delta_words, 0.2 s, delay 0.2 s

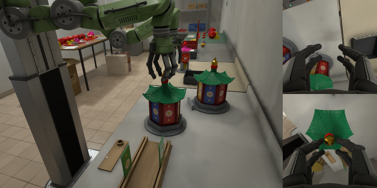R 65 243 664, 0 100 -1, 66 0 -75, 30, tips 18 -23 147, 18 23 147, -18 23 147, -18 -23 147. L 170 292 1004, 6 100 -4, 56 0 83, 44, tips 18 30 147, 18 -30 146, -18 -30 147, -18 30 147. Base. Camera 473, -3 43 90, 100 6 0

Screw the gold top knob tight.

R right 0 tipaway 0 close 6t500504500i500496500m500496500r500504500 L right 0 open 1i500500500m500500499r500500500 B500500500
